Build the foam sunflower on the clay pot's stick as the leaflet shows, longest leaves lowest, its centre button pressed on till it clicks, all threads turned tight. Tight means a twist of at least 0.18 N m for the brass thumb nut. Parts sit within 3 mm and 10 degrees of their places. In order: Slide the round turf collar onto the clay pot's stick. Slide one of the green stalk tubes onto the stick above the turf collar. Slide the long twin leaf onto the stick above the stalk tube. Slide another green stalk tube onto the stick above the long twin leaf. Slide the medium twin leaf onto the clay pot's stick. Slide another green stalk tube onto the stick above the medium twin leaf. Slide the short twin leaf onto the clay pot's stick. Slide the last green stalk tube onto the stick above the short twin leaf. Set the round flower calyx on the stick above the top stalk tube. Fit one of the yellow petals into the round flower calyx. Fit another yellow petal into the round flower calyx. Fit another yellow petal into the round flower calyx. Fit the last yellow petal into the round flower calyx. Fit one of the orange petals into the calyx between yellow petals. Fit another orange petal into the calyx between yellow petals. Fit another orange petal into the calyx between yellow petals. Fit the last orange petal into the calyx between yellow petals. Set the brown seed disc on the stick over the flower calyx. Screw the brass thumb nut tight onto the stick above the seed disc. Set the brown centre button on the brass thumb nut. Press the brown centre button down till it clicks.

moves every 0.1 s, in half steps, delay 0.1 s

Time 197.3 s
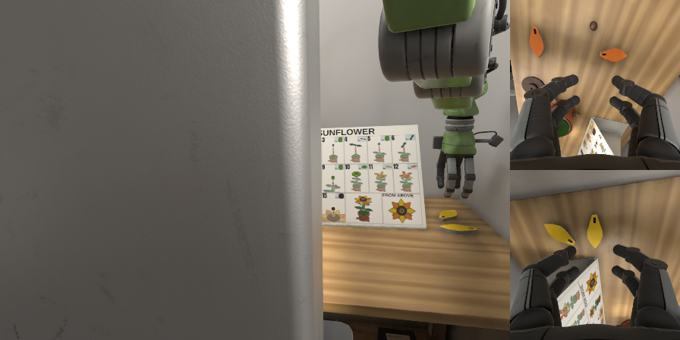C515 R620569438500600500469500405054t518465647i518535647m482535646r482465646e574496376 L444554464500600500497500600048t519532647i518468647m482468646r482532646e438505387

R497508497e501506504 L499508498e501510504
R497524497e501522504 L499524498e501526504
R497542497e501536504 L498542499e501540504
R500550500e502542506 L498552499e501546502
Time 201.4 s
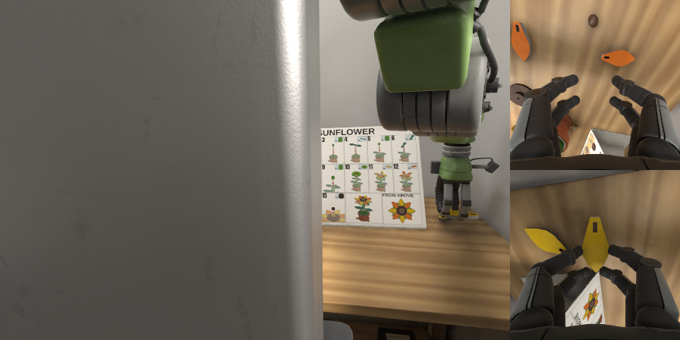C515 R620585438500600500469500405035t518476647i518526646m482514644r482485643e574511376 L444569464500600500497500600048t519532647i518468647m482468646r482532646e438520388

R499480496e501476504 L499480498e501478504
R497464497e501462504 L498466499e501464504
R497454497e501452502 L498456499e501454504
R497446497e501446504 L497446497e501448504
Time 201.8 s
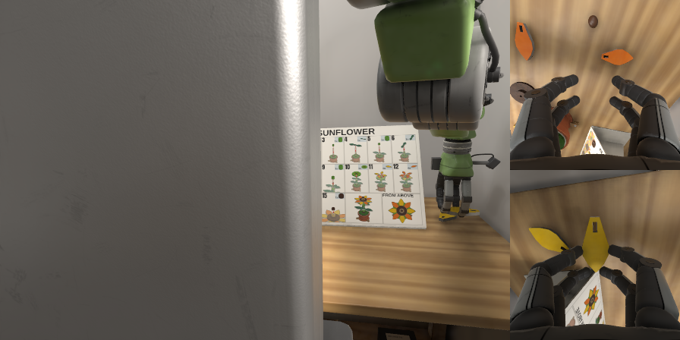C515 R620582438500600500469500405035t518476647i518526646m482514644r482485643e574507376 L444565464500600500497500600048t519532647i518468647m482468646r482532646e438516388

R499436496e501444502 L499438498e501444504
R497438497e501446502 L499440498e501446504
R498444499e501448504 L499446498e501448504
R498452499e502450506 L497452497e501452504
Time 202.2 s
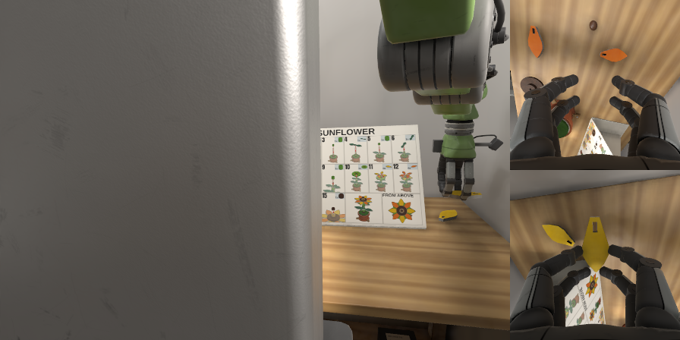C515 R620570438500600500469500405035t518476647i518526646m482514644r482485643e574497376 L444553464500600500497500600048t519532647i518468647m482468646r482532646e439505388

R499452498e501450504 L498454499e501454504
R497452497e501450504 L499452498e501452504
R497452497e501450504 L499452498e501452504
R497452497e501452504 L499454496e501454504
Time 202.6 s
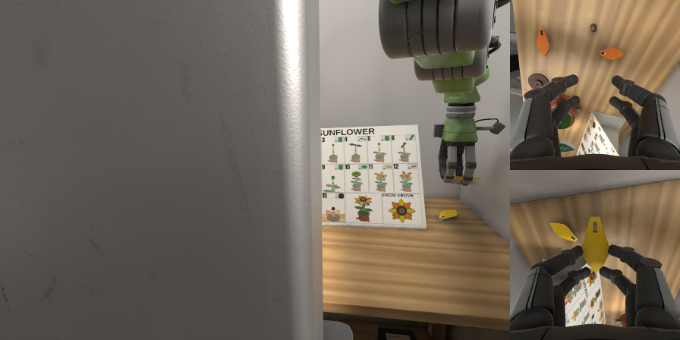C515 R620560438500600500469500405035t518476647i518526646m482514644r482485643e574487376 L444544464500600500497500600048t519532647i518468647m482468646r482532646e438496388

R499452496e501454504 L497454497e501456504
R499452498e501454504 L498454499e501456504
R498456499e501454504 L499458498e501458504
R497464497e501456504 L499464498e501460504
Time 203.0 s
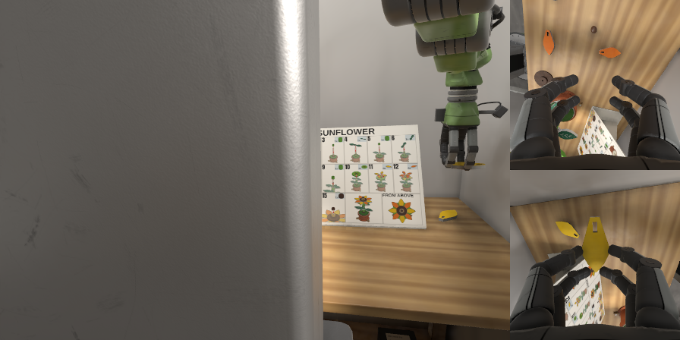C515 R620551438500600500469500405035t518476647i518526646m482514644r482485643e574478376 L444534464500600500497500600048t519532647i518468647m482468646r482532646e438486388

R497472497e502460506 L499472498e501466504
R497484497 Le501480502
hold
hold
